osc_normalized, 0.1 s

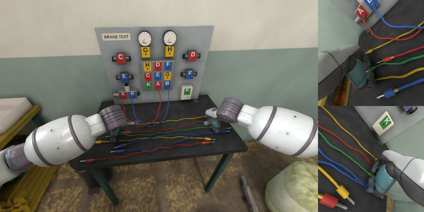R 750 -342 2, -1 -28 -96, 100 7 -3, 9, tips 24 37 133, 26 79 134, 9 55 92. L 707 234 2, -10 25 -96, -93 -38 0, 9, tips 24 -37 133, 26 -80 135, 8 -54 93. Base. Head -3 38. Camera 254 -4 557, 79 -3 -62, -4 -100 0

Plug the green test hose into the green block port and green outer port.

[0.000, 0.000, 0.000, 0.000, 0.000, 0.000, 0.84, 0.000, 0.000, 0.000, 0.000, 0.000, 0.000, 0.000, 0.000, 0.000, 0.001, -0.003, 0.000, 0.006, -0.004, -0.014, 0.84, 0.000, 0.000, 0.000, 0.000, 0.000, 0.000, 0.000, 0.000, 0.000, 0.000, 0.000, 0.000, 0.000, 0.000]
